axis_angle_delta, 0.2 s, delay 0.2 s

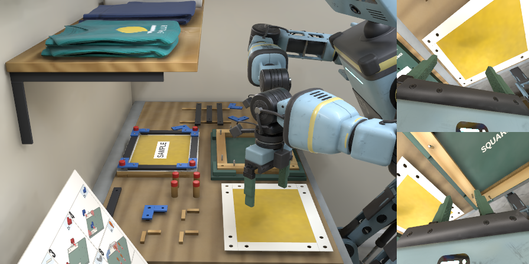R 396 63 101, -3 1 -100, -43 -90 0, 50. L 445 342 129, 0 0 -100, -71 -70 0, 110. Base. Camera 577 1239 655, 3 -92 -39, -100 -3 -1

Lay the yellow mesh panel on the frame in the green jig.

right position: 1.8 2.7 0.6; rotation: -0.03 -0.02 -1.00 38.0
left position: -1.1 8.4 -2.3; rotation: 0.01 -0.01 -1.00 37.0
base: 0.0 0.0 0.0
